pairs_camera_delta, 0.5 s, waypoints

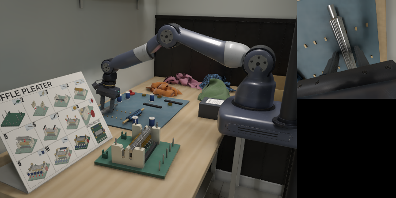R -211 49 1402, -13 93 36, -90 -26 36, 42. Base. Camera 510, 2 -95 -31

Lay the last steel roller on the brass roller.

position x=+0 y=+1 z=+0 rotation rx=+0.0 ry=+0.0 rz=+0.1 grip=-40 | base forward=+0 left=+0 turn_left=+0.0
